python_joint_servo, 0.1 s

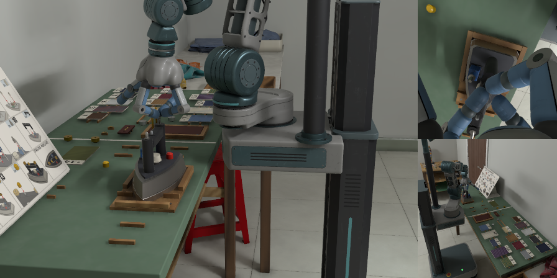R joints -63 13 -25 141 15 62 -114, 303 266 144, 11 -6 -99, -86 49 -12, 128, tips 0 -126 136, 10 0 131, 0 21 125, -11 0 131. Torso joints 581. Base. Camera -13 1470 493, 15 -94 -31, -99 -15 -2
arm.servo_j([-1.093, 0.225, -0.442, 2.463, 0.258, 1.083, -1.985])
arm.gripper.move(0.128)
arm.move_thumb(0.000, -0.126, 0.136)
arm.move_index(0.010, 0.000, 0.131)
arm.move_middle(0.000, 0.021, 0.125)
arm.move_ring(-0.011, 0.000, 0.131)
torso.move(0.581)
base.move(0.000, 0.000, 0.000)

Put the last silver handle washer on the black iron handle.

arm.servo_j([-1.094, 0.225, -0.441, 2.469, 0.255, 1.075, -1.980])
arm.move_index(0.009, 0.000, 0.129)
arm.move_ring(-0.008, 0.000, 0.130)
